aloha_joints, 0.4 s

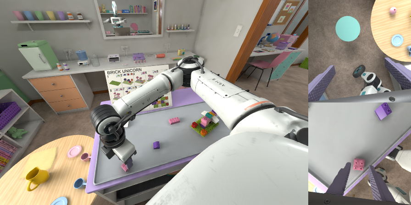R joints 91 25 -101 117 -94 81 -13, 349 -62 70, 0 -1 -100, -97 -24 1, 46. L joints -51 69 73 121 -91 114 -111, 255 500 179, 0 0 -100, 84 -55 0, 128. Torso joints 334. Base. Head -37 40. Camera 138 -51 532, 61 -46 -65, -60 -80 0
[-0.891, 1.211, 1.283, 2.110, -1.585, 1.989, -1.941, 1.00, 1.587, 0.444, -1.756, 2.037, -1.634, 1.411, -0.218, 0.36, 0.334, 0.000, 0.000, 0.000, -0.648, 0.702]

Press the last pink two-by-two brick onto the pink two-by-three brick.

[-0.891, 1.210, 1.283, 2.109, -1.584, 1.989, -1.942, 1.00, 1.572, 0.432, -1.764, 2.027, -1.654, 1.397, -0.219, 0.36, 0.334, 0.000, 0.000, 0.000, -0.646, 0.702]
